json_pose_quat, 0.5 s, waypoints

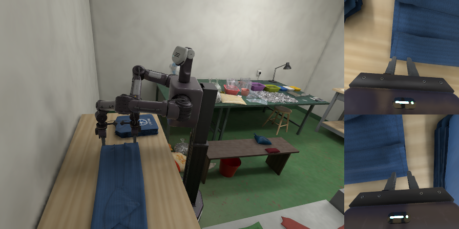R 365 -22 54, 0 0 -100, 16 -99 0, 30. L 571 43 65, 0 1 -100, -29 96 1, 29. Base. Camera 189 1053 852, -7 -88 -46, -100 3 9
{"right": {"position": [0.365, -0.022, 0.054], "rotation": [0.001, 0.997, 0.080, 0.000], "gripper": 0.030}, "left": {"position": [0.571, 0.043, 0.065], "rotation": [0.001, 0.146, -0.989, -0.003], "gripper": 0.029}, "base": [0.000, 0.000, 0.000]}

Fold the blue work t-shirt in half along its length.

{"right": {"position": [0.364, -0.021, 0.054], "rotation": [0.001, 0.995, 0.102, -0.001]}, "left": {"position": [0.575, 0.027, 0.055], "rotation": [-0.001, 0.103, -0.995, 0.000]}}
